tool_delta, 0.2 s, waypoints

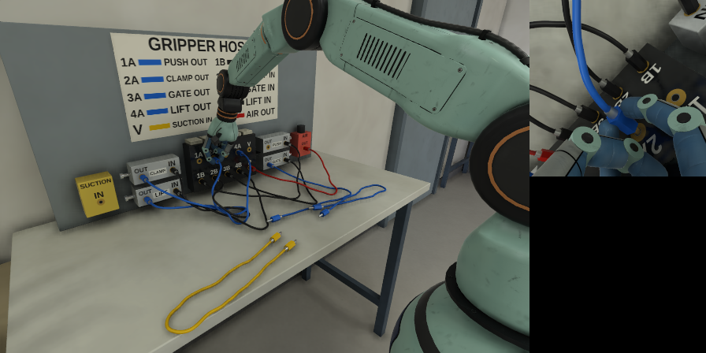R -156 287 857, -27 94 20, -74 -34 58, 19, tips 0 28 100, 15 3 145, -9 -4 139. Base. Camera 413, 0 37 93, 100 1 0

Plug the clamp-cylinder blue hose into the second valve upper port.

R492507498496501499485t500500500i482496491m513502494 B500500500
